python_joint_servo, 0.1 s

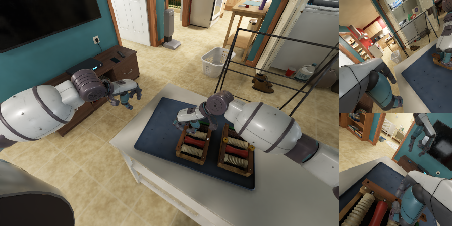R joints 76 28 -77 100 78 -57 -27, 590 106 848, -2 1 -100, 0 100 1, 4, tips 25 40 133, 27 74 135, 9 56 78. L joints 12 63 0 129 43 -58 28, 584 372 962, 18 -2 -98, -97 17 -18, 26, tips 21 -26 154, 22 -90 155, 9 -54 93. Torso joints 506. Camera 170 28 1472, 61 23 -76, 36 -93 0
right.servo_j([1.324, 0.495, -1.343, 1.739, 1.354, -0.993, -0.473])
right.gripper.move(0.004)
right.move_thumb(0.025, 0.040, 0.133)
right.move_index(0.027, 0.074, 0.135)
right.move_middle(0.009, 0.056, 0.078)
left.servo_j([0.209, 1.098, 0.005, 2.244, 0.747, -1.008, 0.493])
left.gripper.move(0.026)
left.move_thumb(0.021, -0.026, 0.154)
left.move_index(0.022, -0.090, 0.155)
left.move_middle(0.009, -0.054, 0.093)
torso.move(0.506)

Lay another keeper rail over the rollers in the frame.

right.servo_j([1.317, 0.493, -1.345, 1.731, 1.351, -0.988, -0.480])
right.gripper.move(0.000)
right.move_thumb(0.025, 0.046, 0.131)
right.move_index(0.028, 0.069, 0.133)
right.move_middle(0.009, 0.055, 0.079)
left.move_middle(0.008, -0.054, 0.093)
